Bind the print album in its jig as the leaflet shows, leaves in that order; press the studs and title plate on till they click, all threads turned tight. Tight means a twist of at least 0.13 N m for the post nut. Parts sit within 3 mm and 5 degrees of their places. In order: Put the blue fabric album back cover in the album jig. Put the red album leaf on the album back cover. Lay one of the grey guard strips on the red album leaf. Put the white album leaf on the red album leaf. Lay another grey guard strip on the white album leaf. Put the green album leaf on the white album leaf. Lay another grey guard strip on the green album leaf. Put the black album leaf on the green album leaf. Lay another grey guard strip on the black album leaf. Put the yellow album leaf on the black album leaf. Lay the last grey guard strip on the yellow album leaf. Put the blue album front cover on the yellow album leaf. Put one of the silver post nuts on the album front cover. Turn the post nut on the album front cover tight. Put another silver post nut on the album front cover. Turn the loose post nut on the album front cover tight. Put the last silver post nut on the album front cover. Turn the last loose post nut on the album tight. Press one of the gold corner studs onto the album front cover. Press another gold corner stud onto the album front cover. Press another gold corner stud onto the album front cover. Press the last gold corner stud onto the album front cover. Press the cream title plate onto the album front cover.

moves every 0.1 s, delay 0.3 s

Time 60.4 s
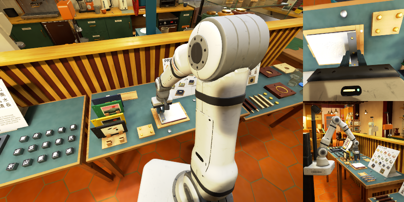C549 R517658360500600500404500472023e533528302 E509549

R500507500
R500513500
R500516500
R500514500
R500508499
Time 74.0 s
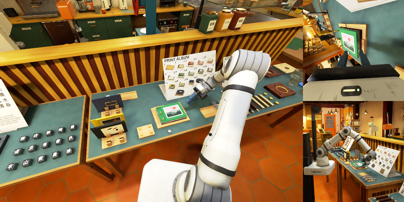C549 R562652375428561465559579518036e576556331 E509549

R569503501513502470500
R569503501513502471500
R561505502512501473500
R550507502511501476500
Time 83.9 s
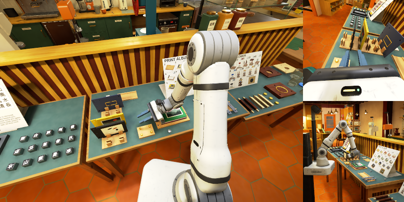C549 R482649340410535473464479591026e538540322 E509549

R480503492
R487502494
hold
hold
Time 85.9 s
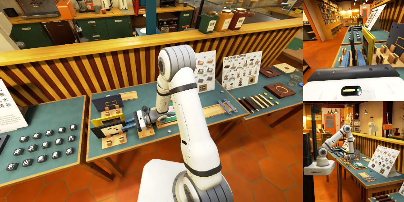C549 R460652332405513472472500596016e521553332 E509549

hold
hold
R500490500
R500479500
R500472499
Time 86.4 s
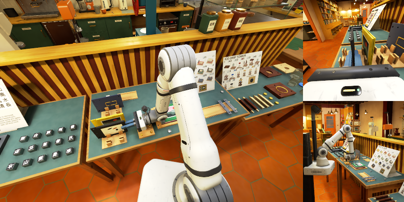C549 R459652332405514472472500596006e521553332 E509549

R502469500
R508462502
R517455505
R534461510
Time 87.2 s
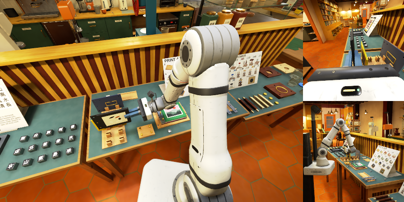C549 R471627335405514472472500596006e532535314 E509549

R562492519498500500500
R550493518489500497500
R537497518479501495500
R532507520470501492500
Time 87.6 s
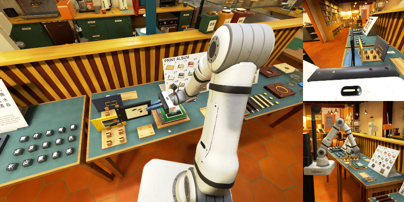C549 R498623343405514472472500596006e548534314 E509549

R534516522464502489500
R537522523461502488500
R538524523461502488500
R538525524461502487500
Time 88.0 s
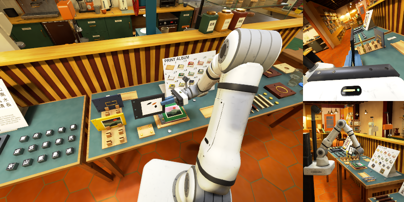C549 R515624352406513469475536590006e558538318 E509549

R537525524462501486500
R537524523462501486500
R535524521464502486500
R527521516471501488500
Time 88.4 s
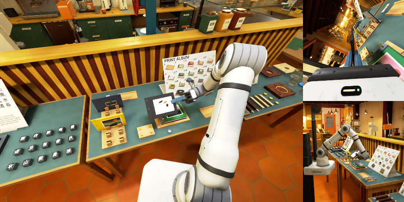C549 R532634362408511464489584553006e567551330 E509549

R517518511480500492500
R509518507489500496500
R505518504
R502511501
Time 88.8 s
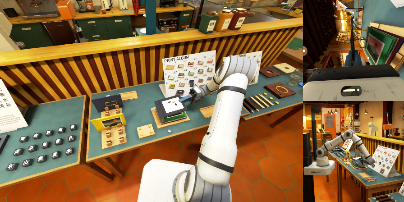C549 R545644370409510459507599508006e576565338 E509549

hold
R500500499
hold
R500500500
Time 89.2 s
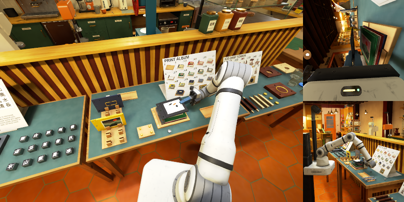C549 R548650372409509459509600502006e578572342 E509549

R499501500
R499503500
R500505500500500499500
R500505500
R500505500501500499500
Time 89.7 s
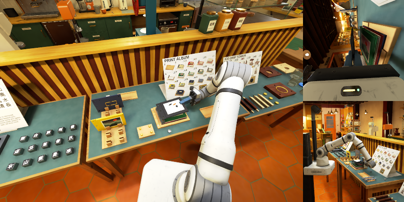C549 R547650372409509459509600502006e578572342 E509549

R499505500
hold
hold
R500500499
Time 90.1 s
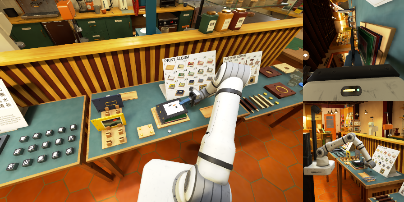C549 R547653372410511459511599503006e578573342 E509549

hold
hold
hold
R500502500500500499500
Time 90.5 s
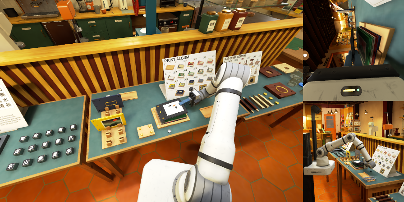C549 R547653372410511459511599503006e578574342 E509549

R500505500500500498500
R499505500501500498500
R499504500501500498500
R500503499
R500501499500500499518
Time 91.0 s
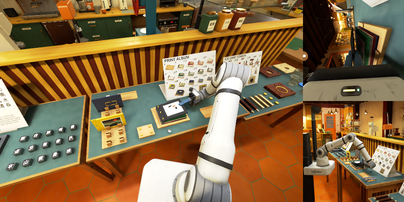C549 R547655372410513459513599503006e578574343 E509549

hold
hold
hold
hold
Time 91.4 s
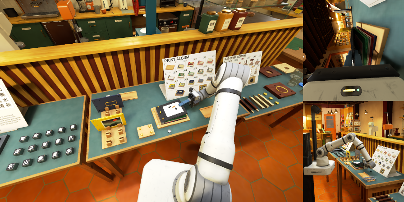C549 R547656372410515459515599504011e578574343 E509549

R502500501501500497500
R504501501502500493500
R506501501503500490500
R507502502504500487500
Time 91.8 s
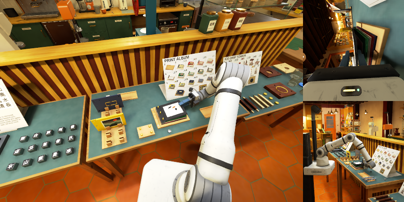C549 R547656372410516459515599504024e578574343 E509549

R508502503505500485500
R509500503505500484500
R508501502504500485500
R507503502504500487500
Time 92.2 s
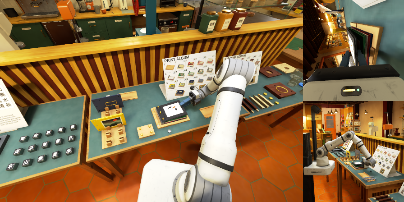C549 R550657372414533460532594509024e577568340 E509549

R507503502503500491500
R506501502502500494500
R504501501
hold
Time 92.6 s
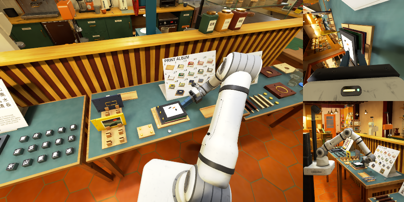C549 R553658373423552463550585515024e575561336 E509549

hold
R500499500
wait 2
R506493503
R512485505500500500512
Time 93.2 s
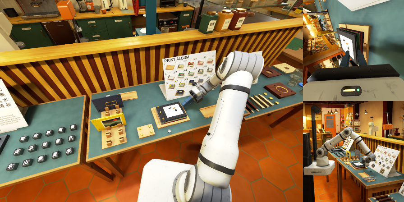C549 R555658374425555463553583516024e575559335 E509549

R517479504501500497500
R522478502503500493500
R538487502505501486500
R555499503508501480500
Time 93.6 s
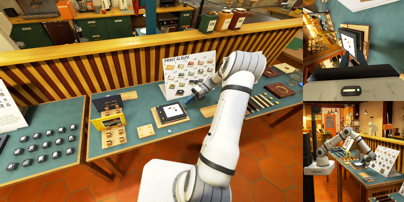C549 R558654375425556464554583516031e575559334 E509549

R564505504510501478500
R565506503510501477500
R566505504510501476500
R567505504511502476500
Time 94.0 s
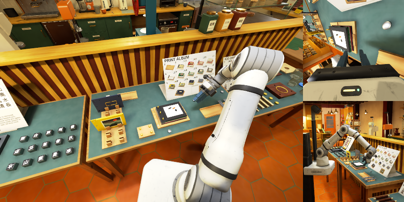C549 R577650377440574471571566522036e578552327 E509549

R568504504511502476500
R566504504510501476500
R559506505510501477500
R548509504509502481500
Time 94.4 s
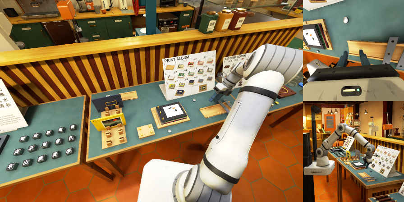C549 R606652378469594485590534528036e582548321 E509549

R530514502506501488500
R514518500
R505513500
hold
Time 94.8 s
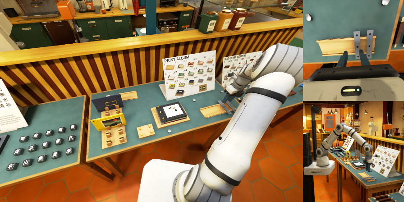C549 R629655380497600499596503528036e585547317 E509549

hold
hold
R500511500
R500521500
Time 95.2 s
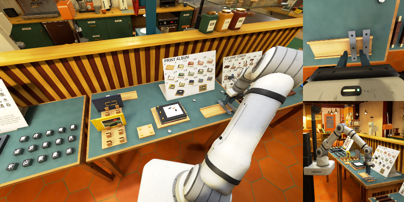C549 R631660380500600500596500528036e587549318 E509549

R500524501
R500520500
R500511500
hold
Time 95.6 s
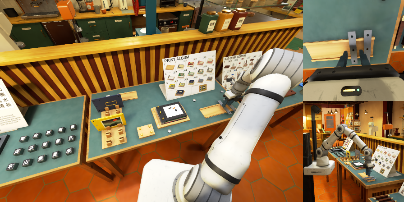C549 R631666380500600499596501528036e588551319 E509549

hold
R500500500500500500464
hold
hold
hold
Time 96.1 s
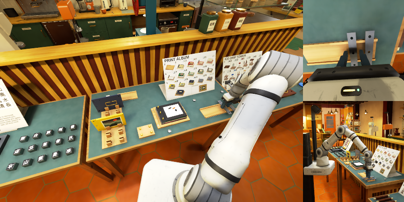C549 R631670380500600500596500528036e589553321 E509549

hold
hold
hold
hold
